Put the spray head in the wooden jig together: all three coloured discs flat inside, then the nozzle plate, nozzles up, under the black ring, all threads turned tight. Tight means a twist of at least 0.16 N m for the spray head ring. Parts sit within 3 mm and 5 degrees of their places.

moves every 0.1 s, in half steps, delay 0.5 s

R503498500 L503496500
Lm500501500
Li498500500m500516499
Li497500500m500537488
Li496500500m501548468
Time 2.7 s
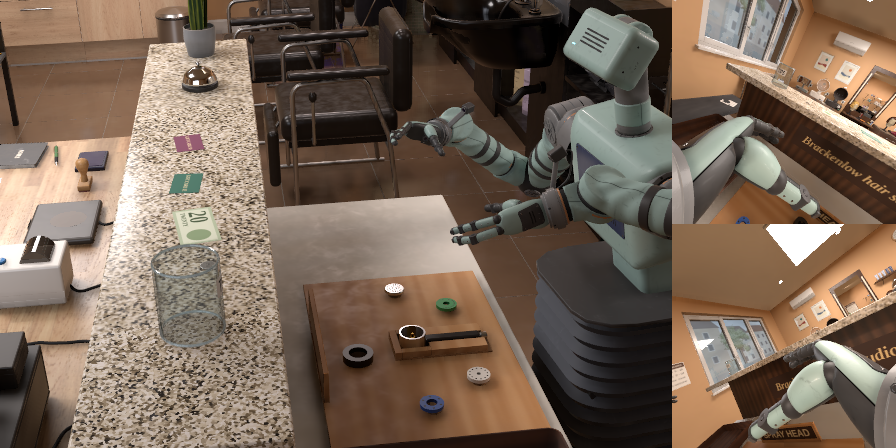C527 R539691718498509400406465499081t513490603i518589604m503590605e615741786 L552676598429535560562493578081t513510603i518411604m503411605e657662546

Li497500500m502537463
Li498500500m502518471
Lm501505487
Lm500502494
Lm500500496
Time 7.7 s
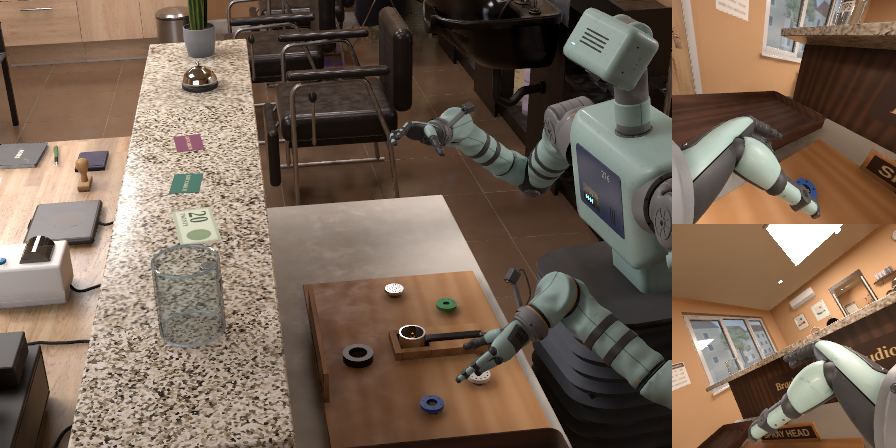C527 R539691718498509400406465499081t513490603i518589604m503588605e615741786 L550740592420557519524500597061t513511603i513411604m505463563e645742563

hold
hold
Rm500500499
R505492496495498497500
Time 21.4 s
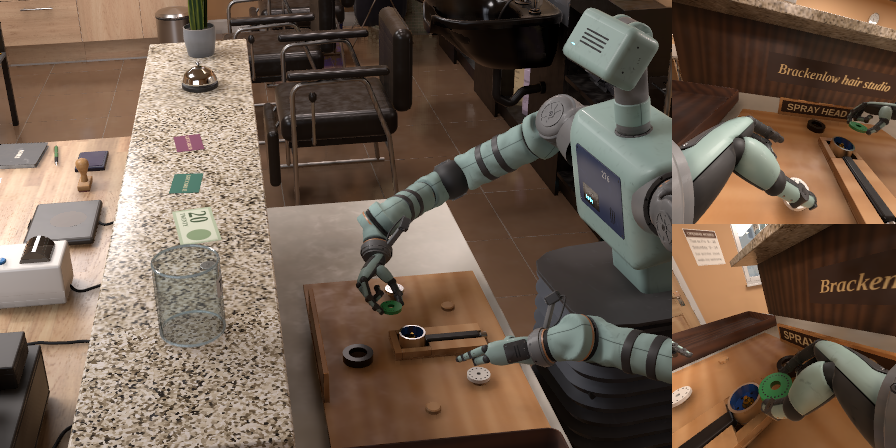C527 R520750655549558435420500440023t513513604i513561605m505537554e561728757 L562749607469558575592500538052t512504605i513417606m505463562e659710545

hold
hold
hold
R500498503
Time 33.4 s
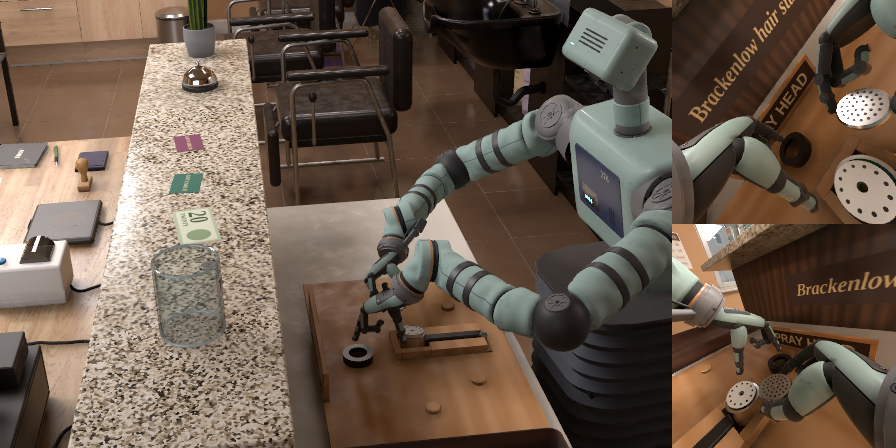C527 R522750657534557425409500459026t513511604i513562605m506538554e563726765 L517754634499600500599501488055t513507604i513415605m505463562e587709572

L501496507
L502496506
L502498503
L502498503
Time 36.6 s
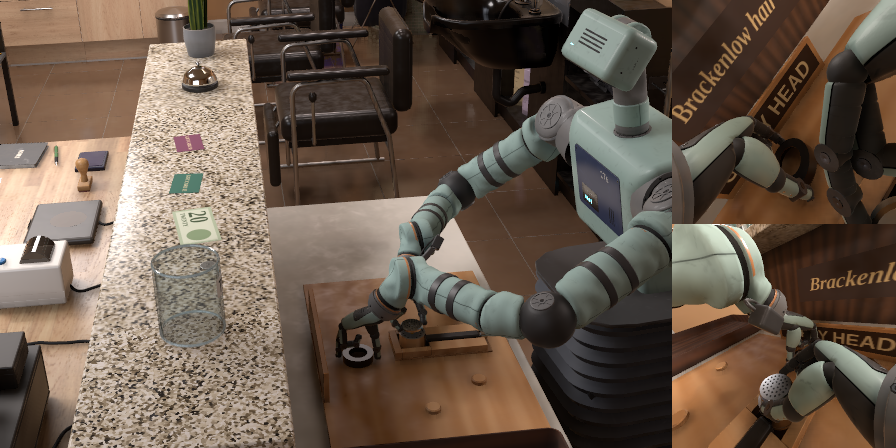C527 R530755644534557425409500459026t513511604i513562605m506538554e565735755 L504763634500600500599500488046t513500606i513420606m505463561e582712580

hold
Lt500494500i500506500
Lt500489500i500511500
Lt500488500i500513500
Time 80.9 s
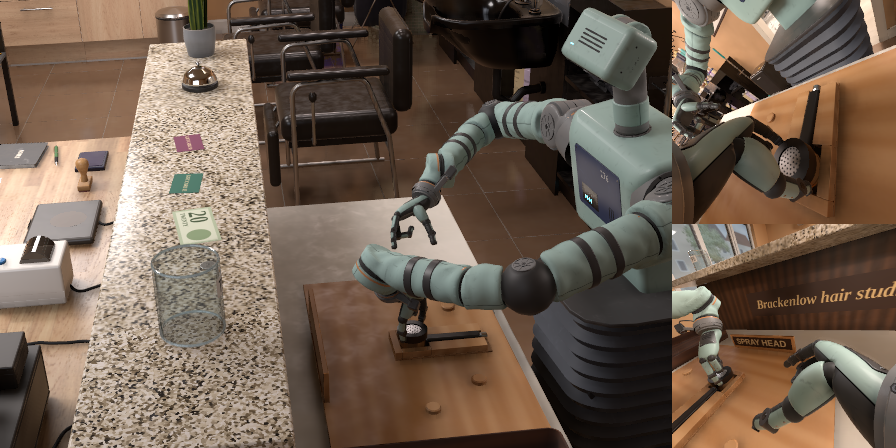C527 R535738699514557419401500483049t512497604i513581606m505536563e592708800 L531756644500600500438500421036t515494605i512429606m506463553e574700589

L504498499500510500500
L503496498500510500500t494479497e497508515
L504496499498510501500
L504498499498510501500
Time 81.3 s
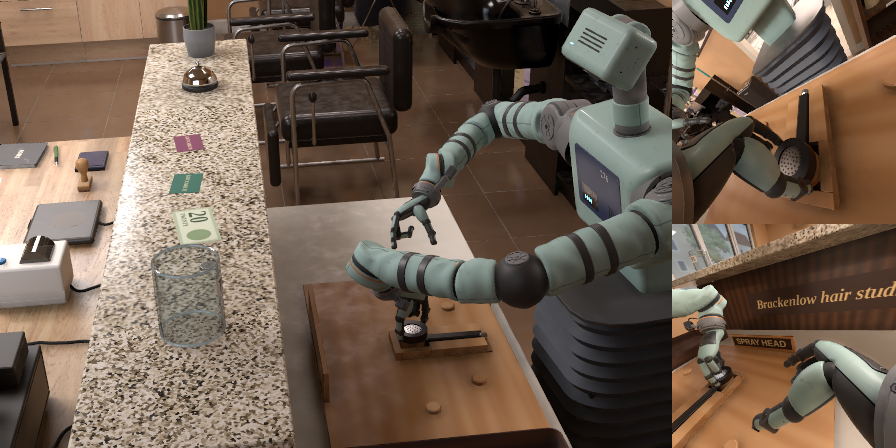C527 R535738699514557419401500483049t512497604i513581606m506536563e592708800 L531756644500600500426500433036t516494605i511429605m506463553e572700593

L504496499500508500500
Lt493478497
L503496498500500500500
hold
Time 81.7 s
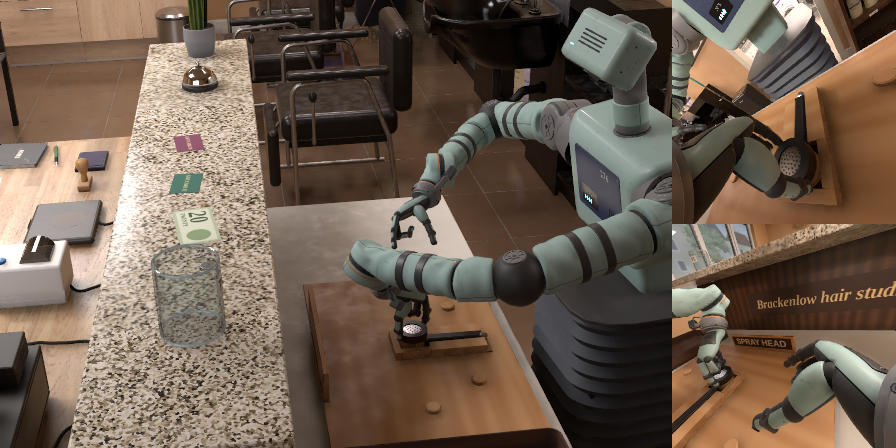C527 R535738699514557419401500483049t512497604i513581606m505536563e592708800 L531756644500600500422500438036t515494605i511429605m506463553e572701595

hold
L503496500
hold
Lt495480498i503518498
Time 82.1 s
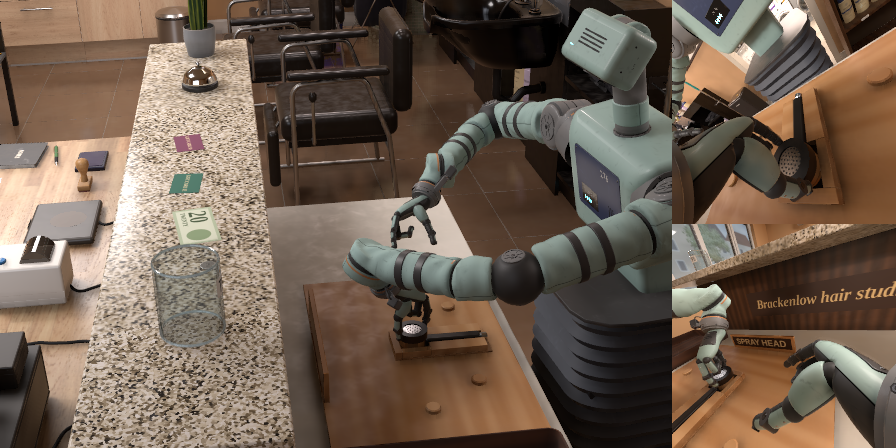C527 R535738699514557419401500483049t512497604i513581606m506536563e592708800 L531756644500600500421500439036t514494604i512429605m506463553e572701596

Lt497491500i501508500
Lt500501500i499500500
Lt500501500i500499500
Lt500501500i500498500
Lt499501500i500498500
Lt499503500i500496500
L503498498t499506500i501494500m500501504
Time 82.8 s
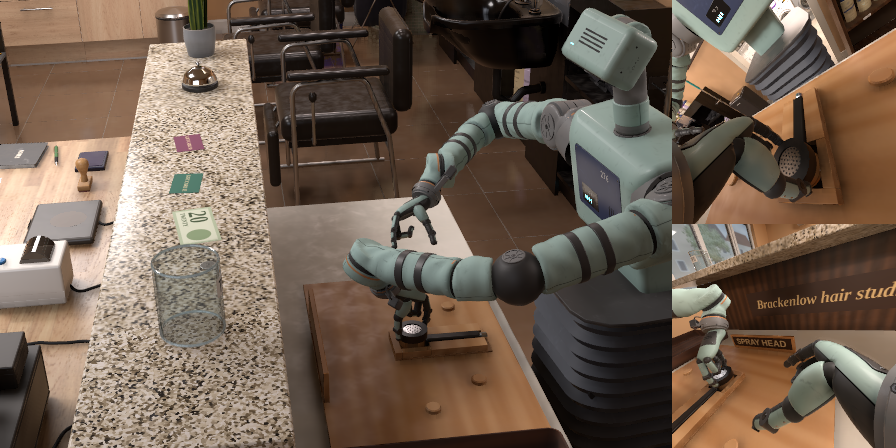C527 R535738699514557419401500483049t512497604i513581606m506536563e592708800 L531756644500600500421500439037t514495605i511428605m506463553e572701596

Lt499504500m500500505
Lm500500505
Lm500500505
Lm500500504
Lm500500504
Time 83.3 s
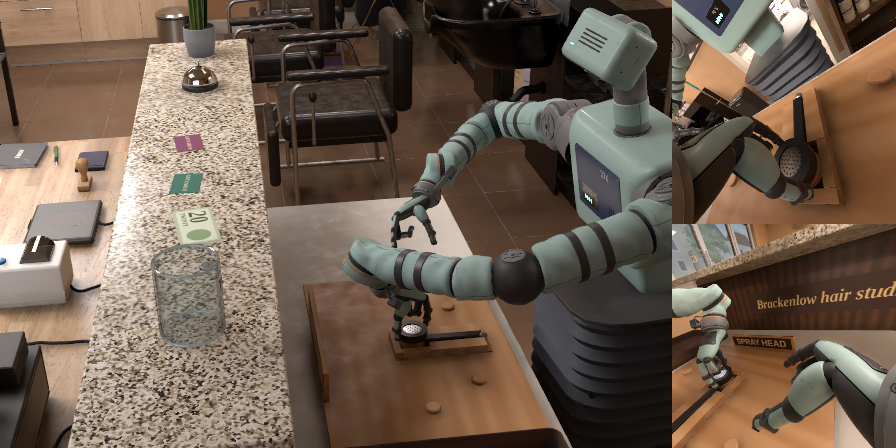C527 R535738699514557419401500483049t512497604i513581606m505536563e592708800 L531756644500600500420500440044t514499605i511424605m506463554e572701596

hold
hold
L504474499t499504500i500496500
L506450498501496502500t500505500i501494500
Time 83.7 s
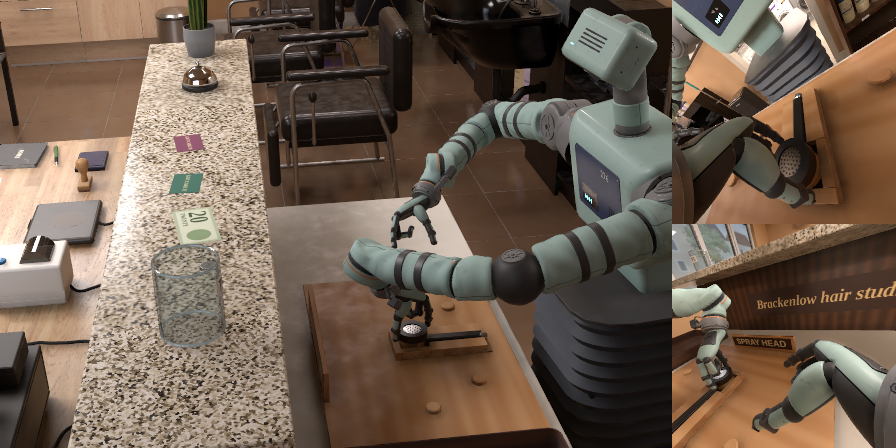C527 R535738699514557419401500483049t512497604i513581606m505536563e592708800 L531756644500600500420500440047t513502605i512421605m506463560e572701596

L513440497506474508500t500505500
L519438495513452513500i500498500
L525436490514442514500
L531438491514440514500
L537442491517440515500
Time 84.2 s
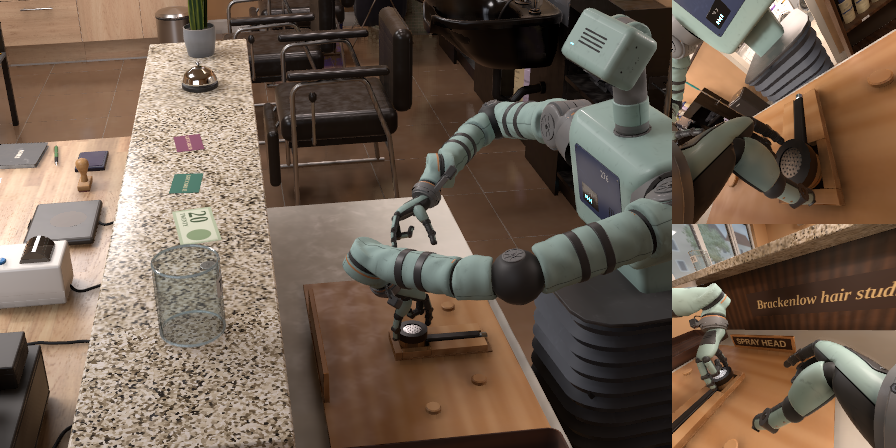C527 R535738699514557419401500483049t512497604i513581606m505536563e592708800 L531753644500600500421500439050t513503605i512418605m506463562e572698594

L541444490517440515500
L545448489515440516500e570474427
L547454491514444514500e567468436
L542464492514454512500
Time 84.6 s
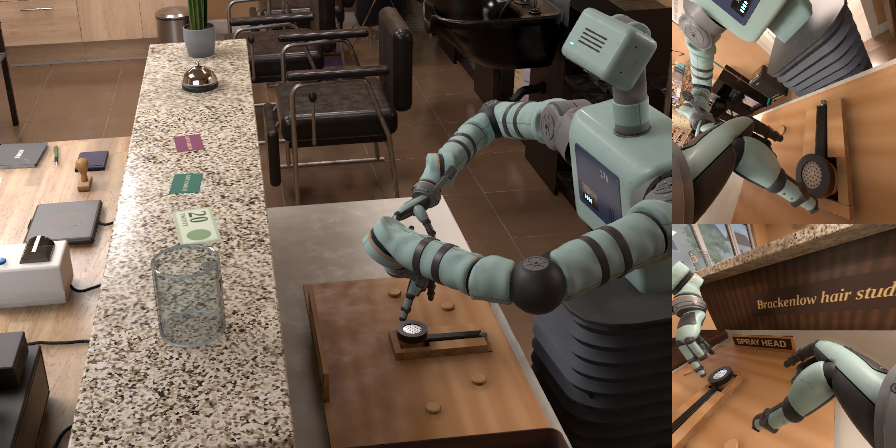C527 R535738698514557419401500483049t512497604i513581606m505536563e592708800 L535740643489599505447499415056t513507604i513415605m506463562e582695573

L533474494512466508500
L517486496505482503500
hold
hold
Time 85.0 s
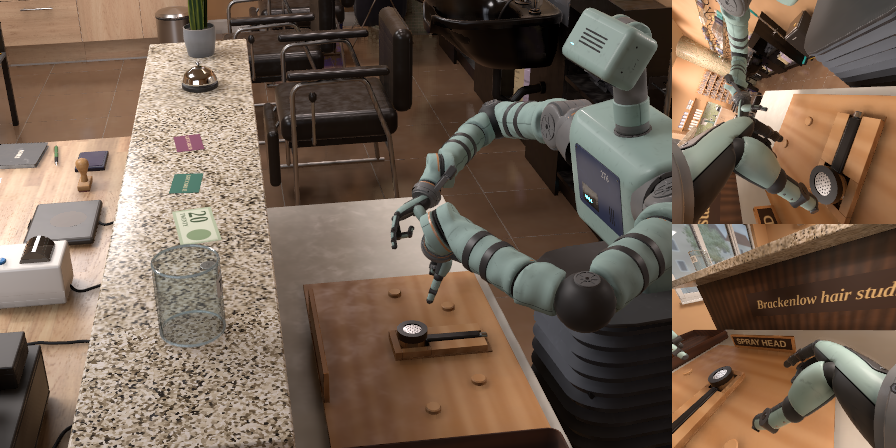C527 R535738699514557419401500483049t512497604i513581606m506536563e592708800 L543728641473596507490505401056t513507604i512415605m506463562e596689557

L503498500
hold
hold
hold
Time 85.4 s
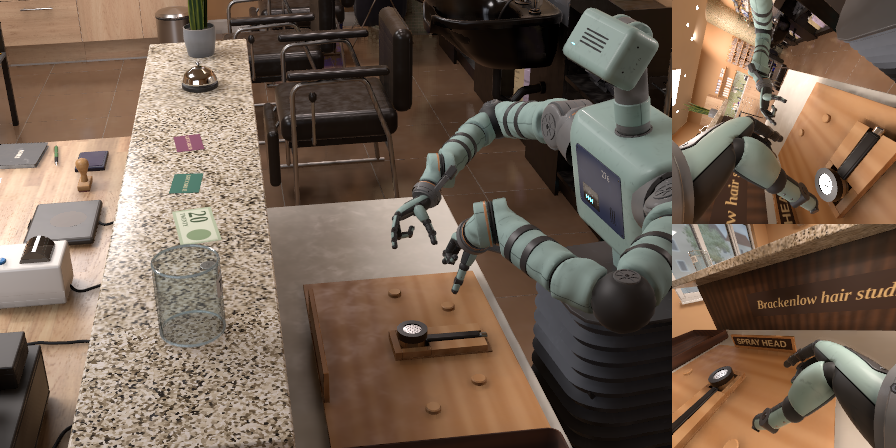C527 R535738698514557419401500483049t512497604i513581606m505536563e592708800 L548724640467594507511511401056t513507604i512415605m506463562e602687552

hold
hold
hold
hold
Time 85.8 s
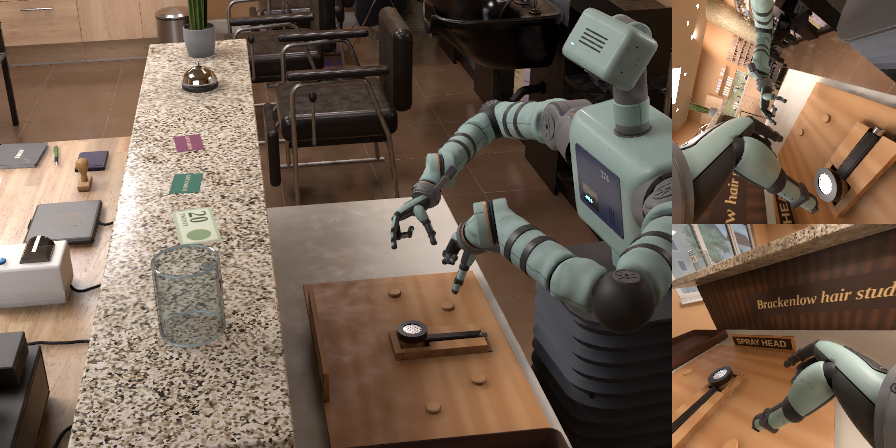C527 R535738698514557419401500483049t512497604i513581606m506536563e592708800 L548724640467594507511511401056t513507604i512415605m506463562e602687552

hold
hold
hold
hold
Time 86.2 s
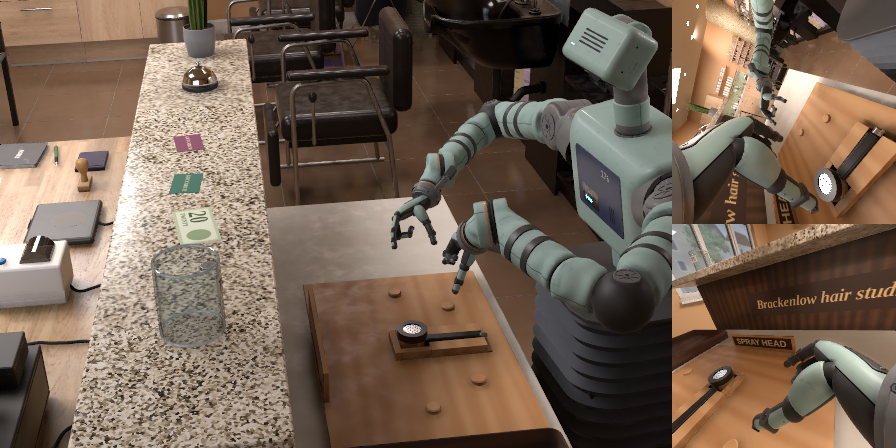C527 R535738699514557419401500483049t512497604i513581606m505536563e592708800 L548724640467594507510511401056t513507604i512415605m506463562e602687552

hold
hold
hold
hold
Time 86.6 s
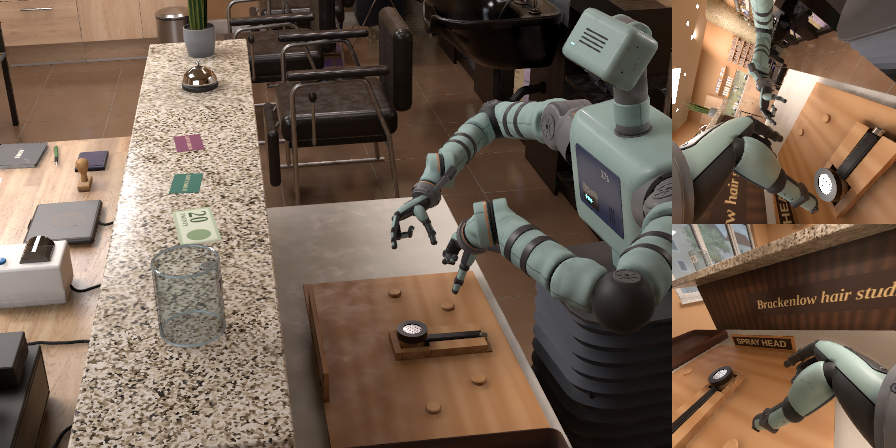C527 R535738698514557419401500483049t512497604i513581606m505536563e592708800 L548724640467594507510511401056t513507604i512415605m506463562e602687552

done
